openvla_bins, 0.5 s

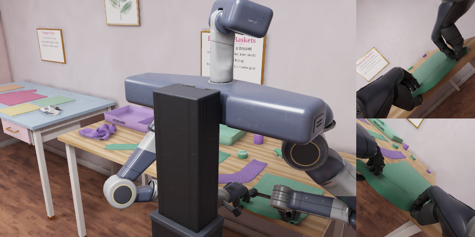R 390 359 1186, 15 85 51, 47 -51 72, 0, tips 14 39 124, 20 52 125, 4 56 125, -13 49 122, -27 50 109. L 258 332 1270, 40 63 66, -61 72 -32, 17, tips 15 -28 125, 21 -62 126, 4 -59 126, -12 -63 122, -28 -64 109. Base. Camera 751, -2 -95 -32

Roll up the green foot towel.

128 128 128 128 128 128 0 128 128 128 128 128 128 128 128 128 128 128 128 128 128 128 124 132 126 128 128 128 0 128 122 128 128 133 127 128 135 128 128 135 127 128 134 128 128 128 128
